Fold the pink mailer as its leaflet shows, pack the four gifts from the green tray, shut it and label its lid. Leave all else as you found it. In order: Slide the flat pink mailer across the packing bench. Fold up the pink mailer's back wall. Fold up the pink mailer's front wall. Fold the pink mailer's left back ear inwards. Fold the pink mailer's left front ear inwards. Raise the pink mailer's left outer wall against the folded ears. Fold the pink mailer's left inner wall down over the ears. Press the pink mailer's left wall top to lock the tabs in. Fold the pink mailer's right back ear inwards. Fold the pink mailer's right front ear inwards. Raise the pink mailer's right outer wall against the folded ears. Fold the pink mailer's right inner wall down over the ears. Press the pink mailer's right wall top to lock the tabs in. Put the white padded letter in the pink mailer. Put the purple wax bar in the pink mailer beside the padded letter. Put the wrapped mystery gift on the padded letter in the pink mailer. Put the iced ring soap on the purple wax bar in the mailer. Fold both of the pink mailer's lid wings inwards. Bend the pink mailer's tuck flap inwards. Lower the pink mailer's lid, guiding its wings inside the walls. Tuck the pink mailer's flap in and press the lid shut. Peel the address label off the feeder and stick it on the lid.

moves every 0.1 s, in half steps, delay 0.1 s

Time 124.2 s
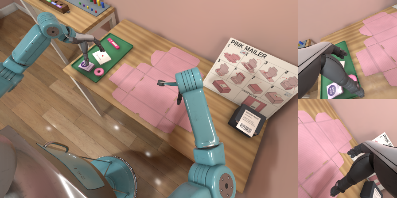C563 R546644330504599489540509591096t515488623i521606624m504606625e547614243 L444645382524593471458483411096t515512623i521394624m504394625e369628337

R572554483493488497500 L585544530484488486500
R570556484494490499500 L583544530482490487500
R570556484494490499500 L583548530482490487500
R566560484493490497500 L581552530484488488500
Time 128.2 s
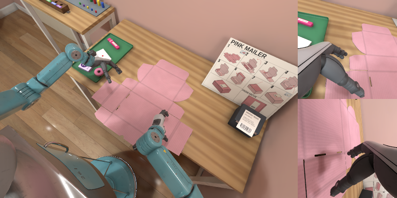C563 R522675302554584504496498600096t515488623i521604625m504607625e542637218 L461668370559560447471454416096t515512623i521394624m504394625e375643325

R432504518509478468500e469522535 L518494526484492488500
R432506518507478469500 L518496524484492490500
R432506518508478471500 L518496524484492490500
R434506518508478471500 L518494524484492490500
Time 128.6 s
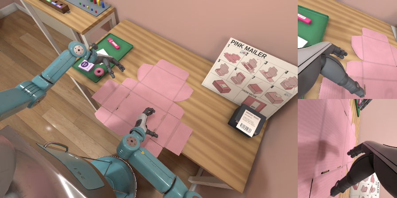C563 R508675307570569520479494597096t515488623i521604625m504607625e535642225 L465666376567549444471447420096t515512623i521394624m504394625e380642327

R434506518508478471500 L518494524486492490500
R434512518508478471500 L518494524486492490500
R436524518508478473500e464516530 L518496524484492490500
R451536513507484479500e471512521 L518494524484492490500
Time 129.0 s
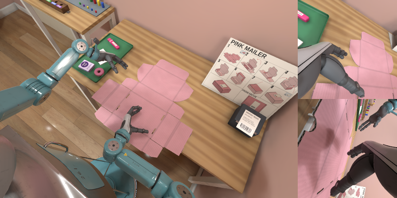C563 R494677311578551535462495592096t515488623i521604625m504607625e526646232 L469664381573537443471441425096t515512623i521394624m504394625e386640329

R479546505e479510507 L520496523484492490500
R496542501505498493500 L520494523484492490500
R500524498515500490500 L520496523484492488500
R499508496522500485500 L518500524484492488500
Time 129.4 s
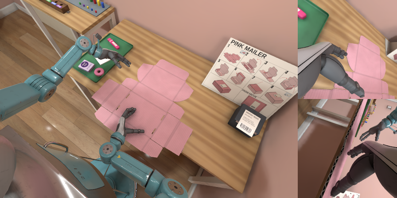C563 R491684312581542541459492591096t512487623i521604625m504607625e522649232 L473663386579524443470434431096t515512623i521394624m504394625e393637332

R499506496524500484500 L520508523484492490500
R499506496524500484500t505500500 L518522515487492494500
R502506498524500484500t507500501 L515542506493496497500
R502506498520500487500 L523542491498498498500
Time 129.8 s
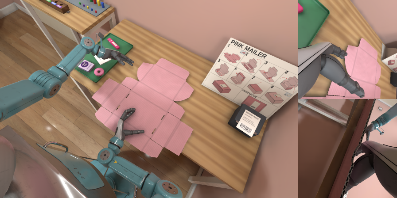C563 R491684311585524546457482588096t510487622i521604625m504607625e518651231 L477667389582514445469430436096t515512623i521394624m504394625e399633334

Rt509501501 L546524471
Rt509501501 L563508458
Rt509501501 L568502454
L568502456
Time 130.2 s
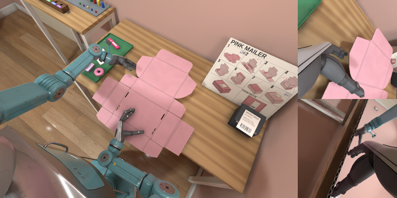C563 R491684311586519547456479588096t514487623i521604625m504607625e517652231 L489670381583514445469430436096t515512623i521394624m504394625e404637329

Rt508501501 L568502456
R504502501495500507500 L553500464
R504500501484500515500i501502499 L525496480
R505500503476500518500e523488503 L505494495
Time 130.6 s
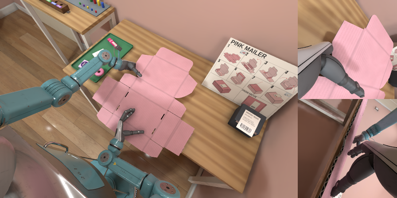C563 R491684311585525546457482589096t516487623i520604625m504607625e519651231 L499670374583514446469430436096t515512623i521394624m504394625e409639326

R505500505475500520500i502503499 L500492500
R505500503473500520500t505502501 L500492500
R507502503471500521500i504504499 L500492500
R507504503476502516500t502501500i504504499 L488482488502500498500
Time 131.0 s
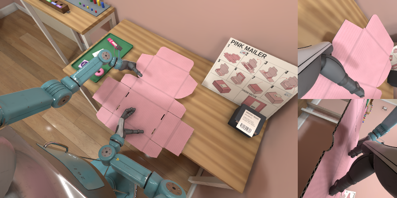C563 R491684312581542542458491590096t519488623i518605624m504607625e522649232 L499668374583514446469430436096t515512623i521394624m504394625e408639326

R504506501485502508500 L469462466506502497500
Rt499500500 L456446446509502495500
Rt497499500i508503500 L454440436511502492500
Rt496499500i510503500 L454446432515504492500
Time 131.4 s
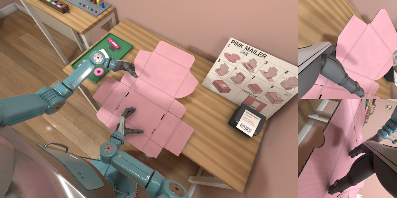C563 R491683312578549539458494591096t519488623i516605624m504607625e524648232 L491658364583514446466435432096t515512623i521393624m504394625e396648319

Rt496499500 L451458426521504491500
Ri511503499 L448480421525508490500
Ri511503499 L446500419529512490500i500502501
L448520425531514489500i499503501
